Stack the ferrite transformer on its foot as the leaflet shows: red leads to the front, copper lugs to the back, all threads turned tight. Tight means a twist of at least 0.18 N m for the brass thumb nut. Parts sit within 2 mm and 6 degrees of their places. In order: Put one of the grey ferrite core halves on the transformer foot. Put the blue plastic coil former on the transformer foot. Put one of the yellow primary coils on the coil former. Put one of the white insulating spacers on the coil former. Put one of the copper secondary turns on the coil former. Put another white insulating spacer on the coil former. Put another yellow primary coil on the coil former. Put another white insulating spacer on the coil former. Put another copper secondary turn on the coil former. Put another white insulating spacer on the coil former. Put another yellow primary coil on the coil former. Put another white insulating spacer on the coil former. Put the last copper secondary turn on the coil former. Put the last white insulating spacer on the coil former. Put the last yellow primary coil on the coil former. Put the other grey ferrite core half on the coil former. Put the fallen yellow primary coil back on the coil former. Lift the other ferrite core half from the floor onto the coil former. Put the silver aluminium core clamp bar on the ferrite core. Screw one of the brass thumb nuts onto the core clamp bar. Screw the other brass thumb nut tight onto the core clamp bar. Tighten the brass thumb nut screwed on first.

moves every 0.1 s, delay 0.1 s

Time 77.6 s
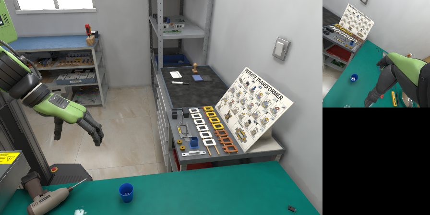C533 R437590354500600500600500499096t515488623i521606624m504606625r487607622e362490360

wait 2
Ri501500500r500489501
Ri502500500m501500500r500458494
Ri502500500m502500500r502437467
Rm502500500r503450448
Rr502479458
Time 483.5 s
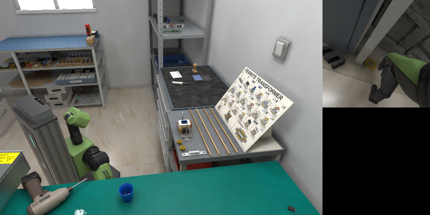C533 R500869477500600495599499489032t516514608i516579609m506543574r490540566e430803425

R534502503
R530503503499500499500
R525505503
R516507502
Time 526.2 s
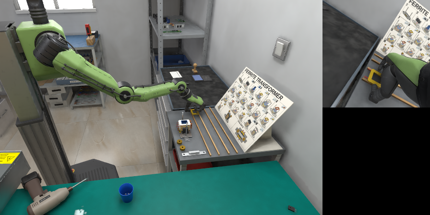C533 R542662492501600506600499510030t516516607i516578607m506543574r490540566e449614461

R500482500
R500486500
R500492500
hold
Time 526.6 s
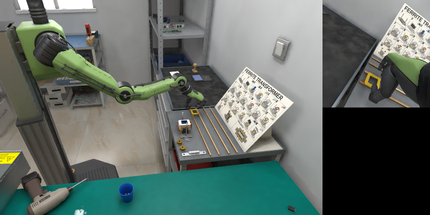C533 R542656492501600506600499509030t516516607i516578607m506543574r490540566e449613460

hold
Ri500500501
Rt501498504i500503506m499500505
Rt503491512i501512514m499505523
Rt500482516i504521516m499528544
Rt498477511i506521510m499552543
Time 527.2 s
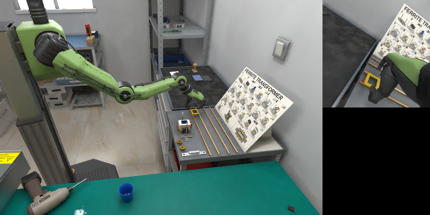C533 R542656492501600506600499509050t518506619i517593622m505549600r490540566e449613460

Rt499483504i505510503m500555525
Rt499490500i504505500m502534506
Rm502516500
hold
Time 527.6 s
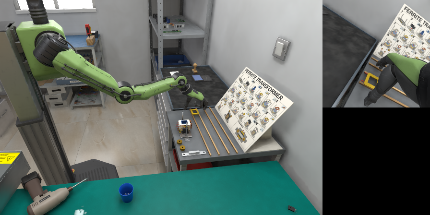C533 R542656492501600506600499509096t516488623i523605625m506604625r490540566e449613460

Rt499505501i500496501m500495500
Rt499513502i500488501m500489500
Rt500516501i500490500m500489500
Rt500512500i500494499m500488500
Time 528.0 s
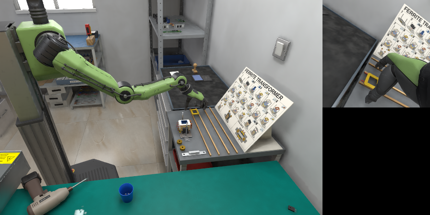C533 R542656492501600506600499509079t515500625i523593626m506596626r490540566e449613460

Rt500509500i500493499m500488500
Rt500502500i500499500m500498500
Rt500513499i500493500m500495499r500500498
Rt500503500i500496500m500497500r501500500
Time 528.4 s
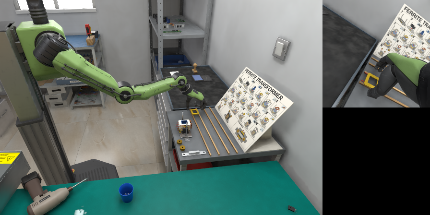C533 R542656492501600506600499509066t515507625i523589626m506588626r490540566e449613460

Ri500497500r500500501
Ri500498500r500500501
hold
hold
R500491500501502501500
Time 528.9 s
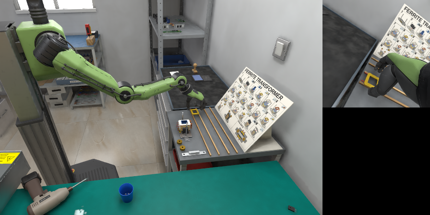C533 R542656492501600506600499509058t515510625i523583626m506584626r490540566e449613460

R499481499502504502500
R496471493502506502500
R491468485501508503500
R484474473501511505500
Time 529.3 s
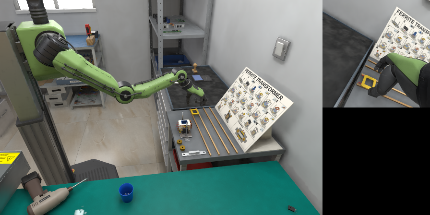C533 R540645489498600508600502501058t515510625i523583626m506584626r490540566e449613459

R478483463500515505500
R474491458500517505500
R473494456499518505500
R473496456499518504500
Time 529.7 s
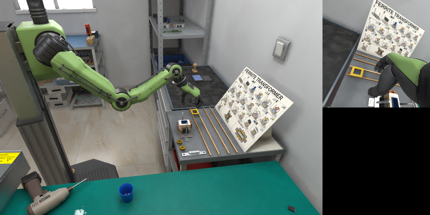C533 R530640472494599510597508477058t515510625i523583626m506584626r490540566e445619447

R472497456498519504500
R472497455497519503500
R473496455497519502500
R472496455496519501500
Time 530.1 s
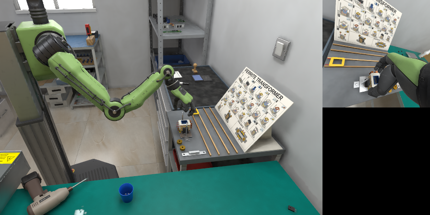C533 R518638453494599509586510450058t515510625i523583626m506584626r490540566e440622433

R472496456495519500500
R471496456494518499500
R471496456493517497500
R471496456492514493500
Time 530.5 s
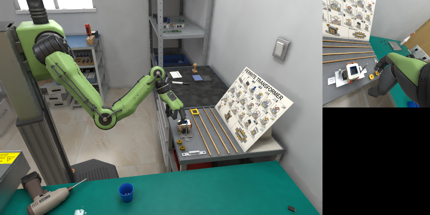C533 R506636435498600502570503429058t515510625i523583626m506584626r490540566e433622417

R470497456491512490500
R470496457490510490500
R471496458489509491500
R471499459489509492500
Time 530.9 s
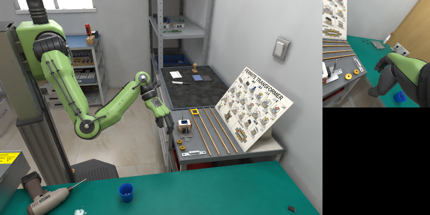C533 R494634415513598487557482420058t515510625i523583626m506584626r490540566e421616395

R473504461490510494500
R479516468494511499500
R487528477499512504500
R494529488502509504500
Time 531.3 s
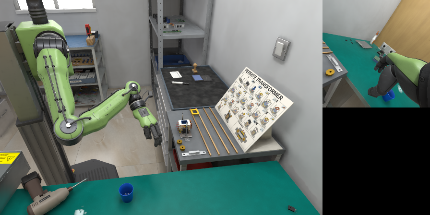C533 R484641401512596476543473414058t515510625i523583626m506584626r490540566e413610385

R499522496503505503500
R499512499
hold
R500500500
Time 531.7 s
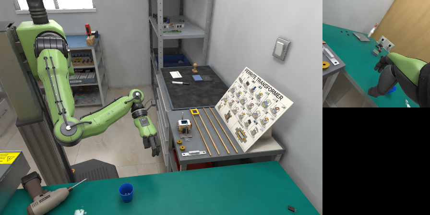C533 R484647400509597478540477411058t515510625i523583626m506584626r490540566e412612386

hold
hold
B500500506
B500500517
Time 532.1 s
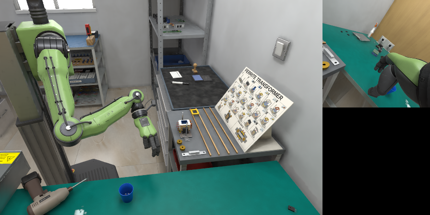C533 R484647400509597478540477411058t515510625i523583626m506584626r490540566e412612386

B500500531
B500500543
R501500502 B500500553
B500500561
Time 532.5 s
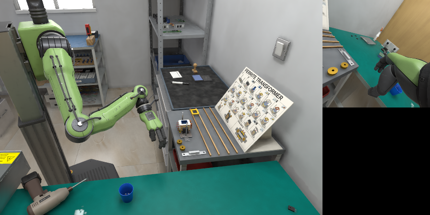C533 R493647417511597480551477417058t515510625i523583626m506584626r490540566e423613394

B500500568
B500500573
B500500577
B500500577
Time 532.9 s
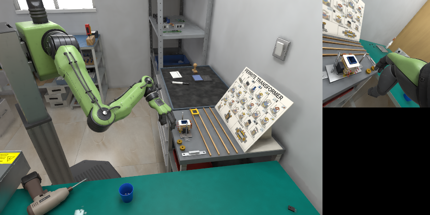C533 R502647445515597482565477428058t515510625i523583626m506584626r490540566e435613407

B500500576
B500500573
B500500568
B500500560
